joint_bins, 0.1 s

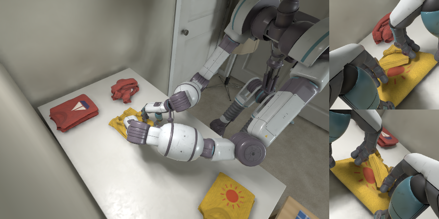R joints 41 7 -37 105 -28 -110 71, 670 -72 57, 9 -11 -99, 66 -74 15, 40, tips 21 28 153, 30 88 155, 6 88 154. L joints 65 17 -41 70 77 -73 -57, 788 -21 62, 2 -15 -99, -9 98 -15, 42, tips 21 -26 153, 30 -89 155, 6 -90 154. Torso joints 508. Base. Camera 893 533 841, -31 -61 -73, -92 40 5

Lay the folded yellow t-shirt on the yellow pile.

127 128 128 127 128 130 129 86 128 128 128 128 128 128 128 128 128 127 127 128 127 128 129 126 91 128 128 128 128 128 128 128 128 128 128 128 128 128
